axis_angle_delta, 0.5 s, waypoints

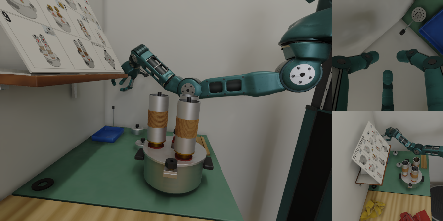R 745 -319 252, 58 -30 -75, 6 94 -33, 34, tips 0 -25 152, 23 13 152, -22 12 152. Base. Camera 470 569 341, 2 -97 -22, -100 -4 7

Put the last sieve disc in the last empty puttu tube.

position: 0.1 -0.2 -4.7; rotation: -0.84 0.20 0.50 20.3; gripper: 2.8; thumb: 0.0 0.1 0.1; index: -0.2 -0.1 0.1; middle: 0.0 0.0 0.1
base: 0.0 0.0 0.0
